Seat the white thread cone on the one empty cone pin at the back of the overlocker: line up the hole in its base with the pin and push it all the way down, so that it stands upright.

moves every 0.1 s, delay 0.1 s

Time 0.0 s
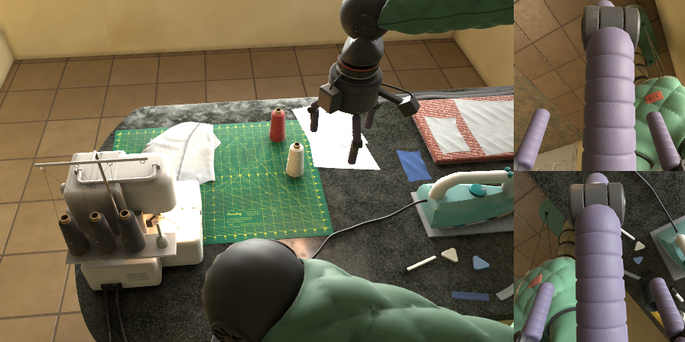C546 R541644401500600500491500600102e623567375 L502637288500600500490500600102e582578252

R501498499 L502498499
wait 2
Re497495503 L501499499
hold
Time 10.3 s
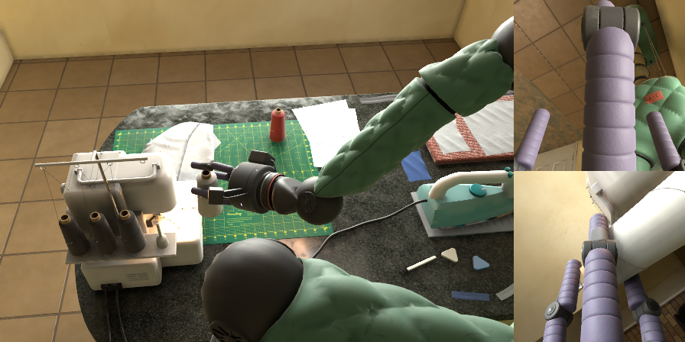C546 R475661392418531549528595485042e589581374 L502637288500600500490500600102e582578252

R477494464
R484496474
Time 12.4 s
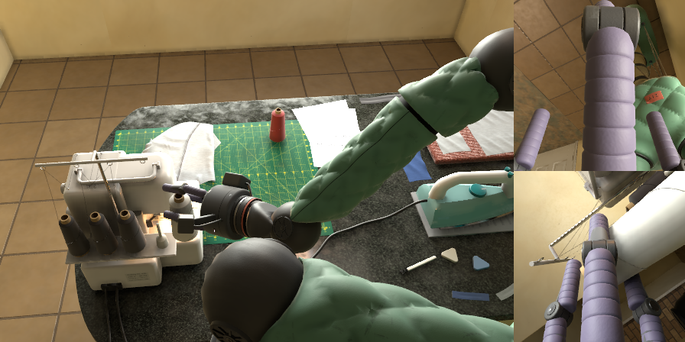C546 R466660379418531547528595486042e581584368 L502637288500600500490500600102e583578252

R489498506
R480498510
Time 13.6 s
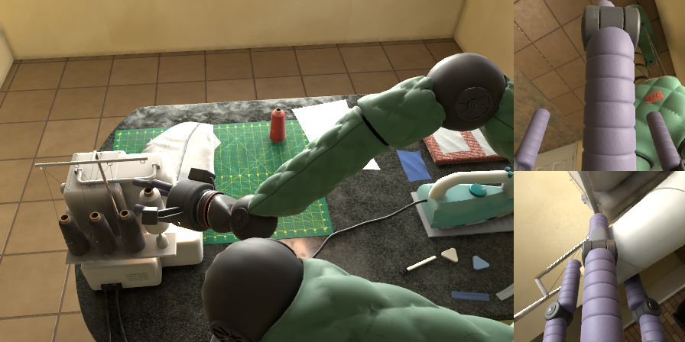C546 R450666387418531547528595486042e570593370 L502637288500600500490500600102e583578252

R502524499
R502520499
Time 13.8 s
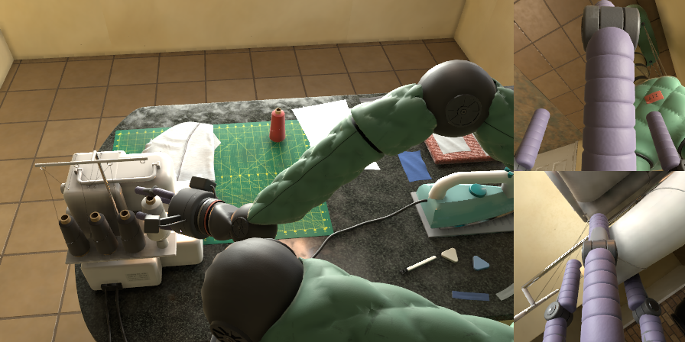C546 R450672387418532547528595486042e568596370 L502637288500600500490500600102e583578252

R502517499
R502514499
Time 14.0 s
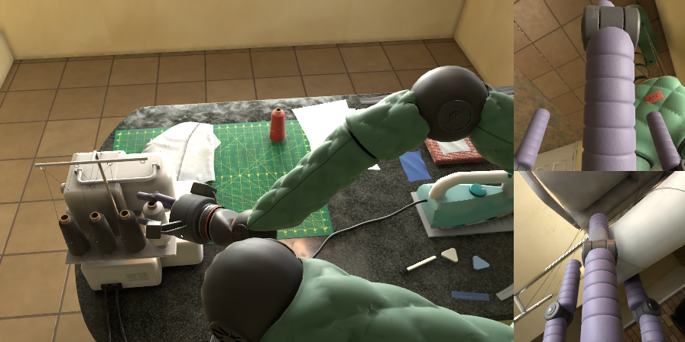C546 R450676387418532547528595485042e566598370 L502637288500600500490500600102e583578252

R502511499
R501509499
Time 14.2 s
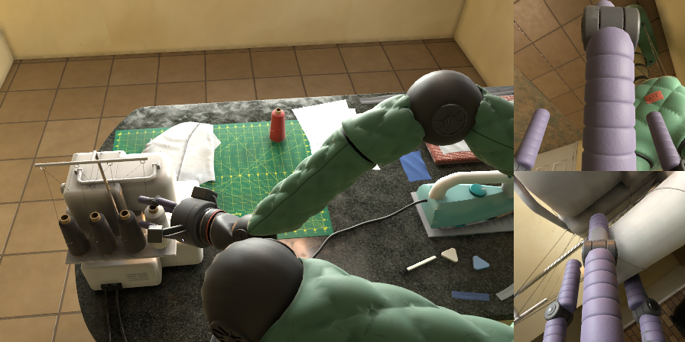C546 R450679387418531547528595485042e565600370 L502637288500600500490500600102e583578252

R501507499
hold
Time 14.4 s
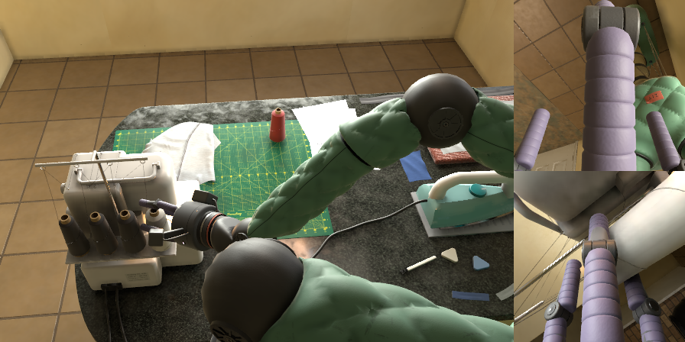C546 R450680387418532547528595486042e564601370 L502637288500600500490500600102e583578252

R502502499
hold
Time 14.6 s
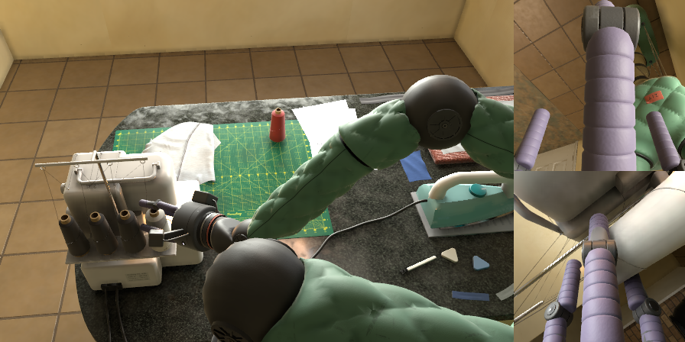C546 R450681387418531547527595486042e564602370 L502637288500600500490500600102e583578252

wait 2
R501500499500500499510
R501499499500500499508
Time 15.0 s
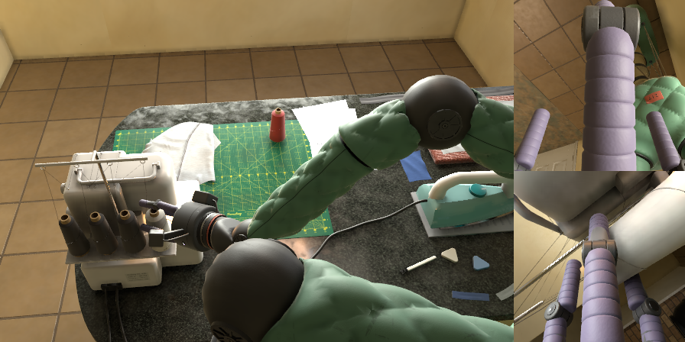C546 R450681387418531547527595486042e564602370 L502637288500600500490500600102e582578253

hold
R503498499
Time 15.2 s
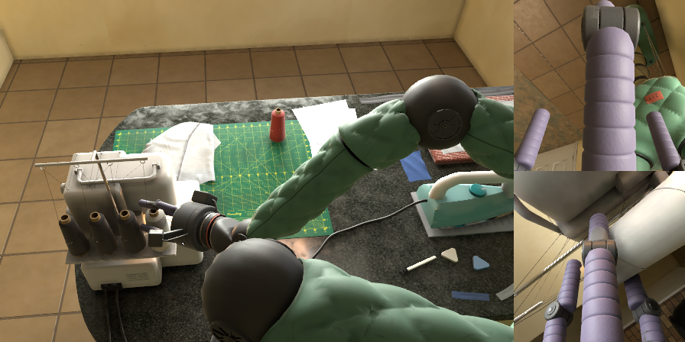C546 R450681387418531547528595486042e564602370 L502637288500600500490500600102e582578253

R507494496
R512490493
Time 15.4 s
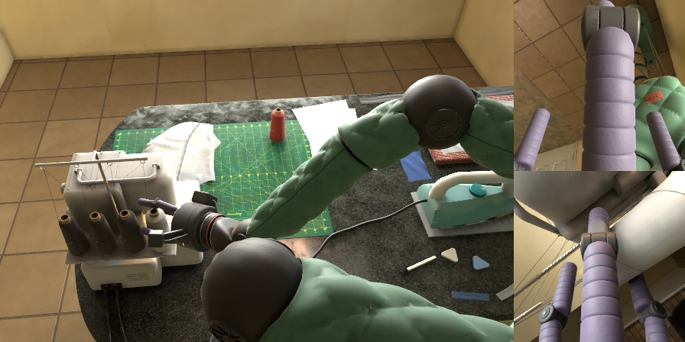C546 R450681387418532547528595486052e564602370 L502637288500600500490500600102e583578253

R519486488
R524484485500500500518
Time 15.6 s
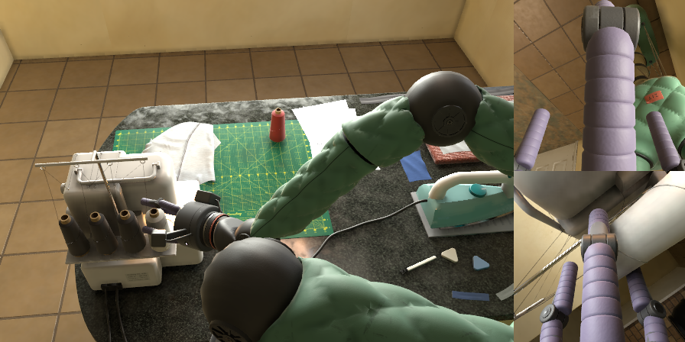C546 R452680387418532547528595486050e565600370 L502637288500600500490500600102e583578252

R529480483e514478497
R531480482500500500540
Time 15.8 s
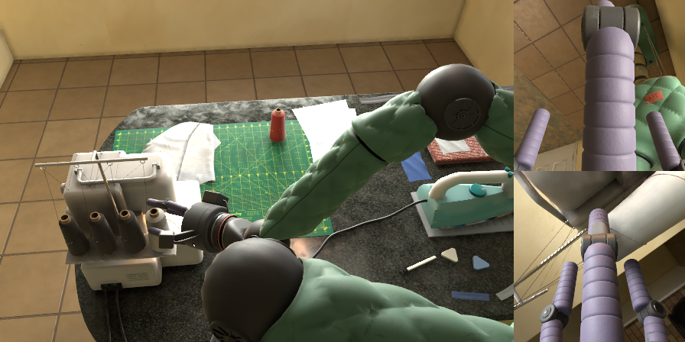C546 R457677384418532547528595486051e568597369 L502637288500600500490500600102e583578252

R530480483500500500540
R527482484500500500537
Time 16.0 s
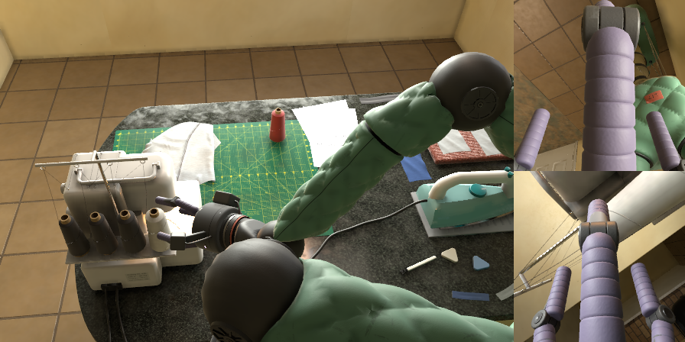C546 R461674381418532547528595486065e571592369 L502637288500600500490500600102e583578252

R521485488
R515489490
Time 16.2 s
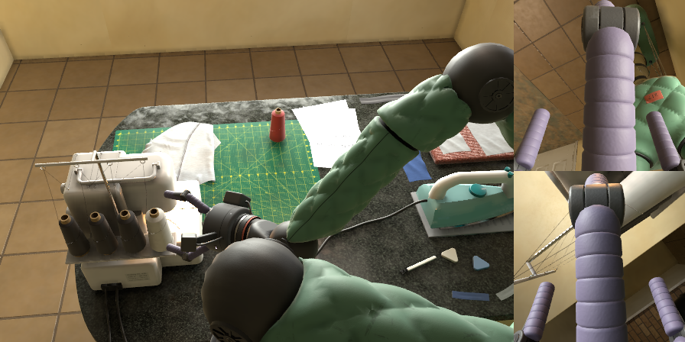C546 R467671378418532547528595485102e575589368 L502637288500600500490500600102e583578253

R509493495
hold
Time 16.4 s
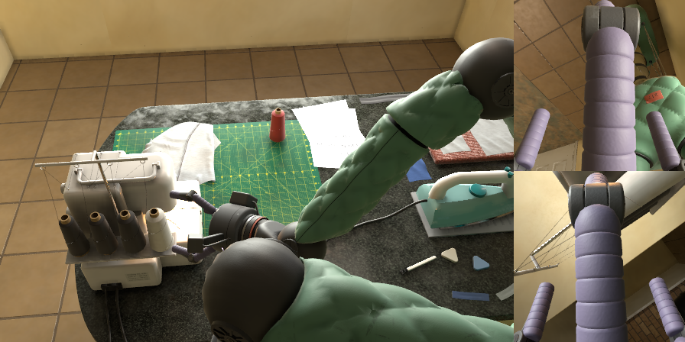C546 R469669377418532547528595486102e577587368 L502637288500600500490500600102e583578253

hold
hold
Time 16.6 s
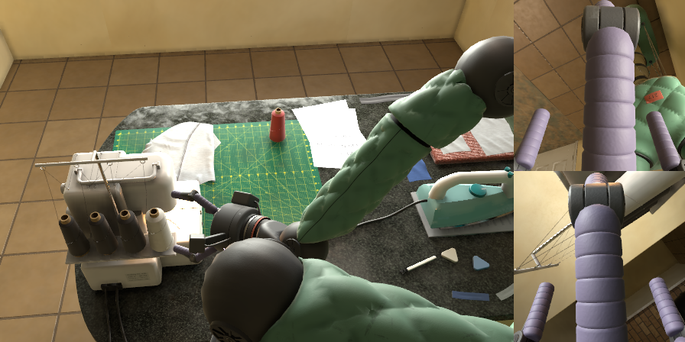C546 R469669377418532547528595486102e577586368 L502637288500600500490500600102e582578253

hold
hold
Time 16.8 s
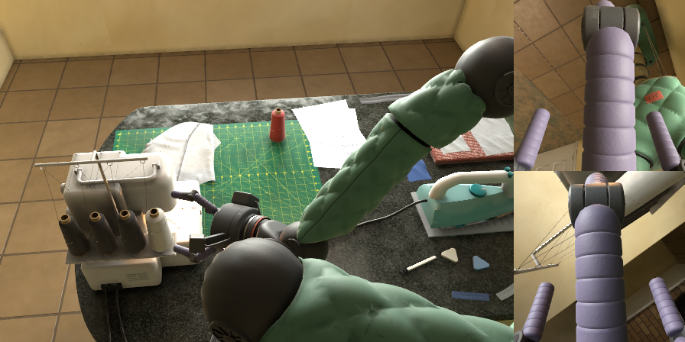C546 R469669377418532547528595486102e577586368 L502637288500600500490500600102e582578253

hold
hold
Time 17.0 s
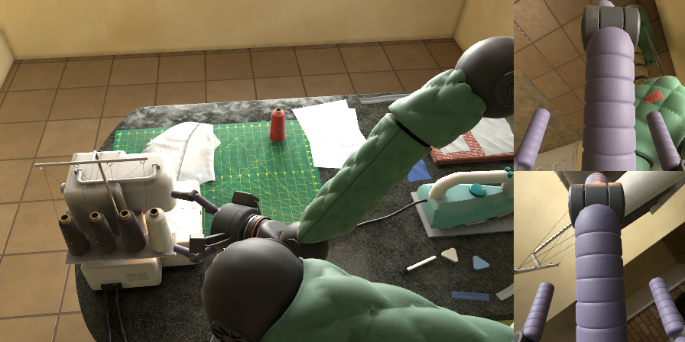C546 R469669377418532547528595486102e577586368 L502637288500600500490500600102e583578253

hold
hold
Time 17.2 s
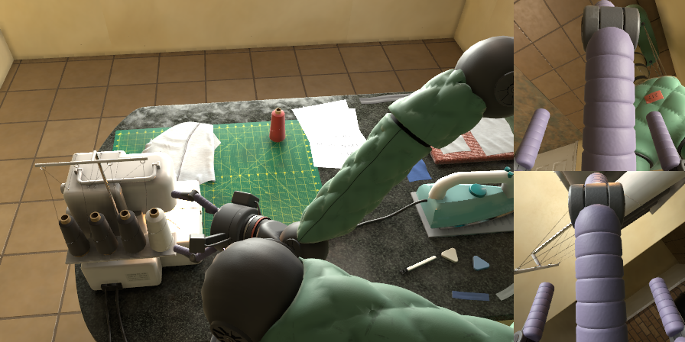C546 R469669377418532547528595486102e577586368 L502637288500600500490500600102e583578253

done
